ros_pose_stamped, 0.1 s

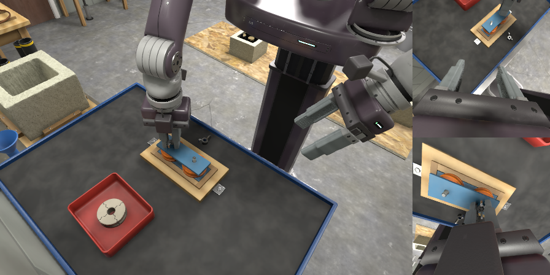R 517 -56 66, -1 0 -100, 57 -82 0, 17. L 414 202 185, 36 -50 -79, -82 -57 -1, 66. Base. Camera 773 251 532, -51 -41 -75, -64 77 2
right_pose: {position: {x: 0.5175, y: -0.0565, z: 0.0655}, orientation: {x: -0.954, y: -0.301, z: 0.004, w: 0.000}}
right_gripper: {position: 0.0166}
left_pose: {position: {x: 0.4139, y: 0.2024, z: 0.1849}, orientation: {x: 0.838, y: -0.437, z: 0.291, w: 0.148}}
left_gripper: {position: 0.0655}
base: {forward: 0.0000, left: 0.0000, turn_left: 0.000}

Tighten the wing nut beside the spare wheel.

right_pose: {position: {x: 0.5170, y: -0.0561, z: 0.0657}, orientation: {x: -0.998, y: -0.057, z: 0.002, w: -0.002}}
right_gripper: {position: 0.0000}
left_pose: {position: {x: 0.4136, y: 0.2027, z: 0.1849}, orientation: {x: 0.838, y: -0.437, z: 0.291, w: 0.148}}
base: {forward: -0.0001, left: -0.0002, turn_left: 0.000}
